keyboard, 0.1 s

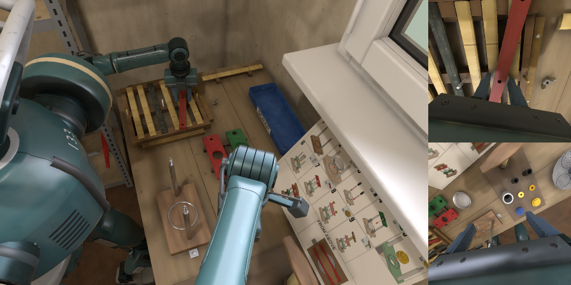R 57 573 226, 0 100 0, -2 0 -100, 110. L -105 802 806, 0 100 0, 100 0 6, 37. Base. Camera 845, 1 80 60, 100 -1 0

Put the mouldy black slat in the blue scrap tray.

-
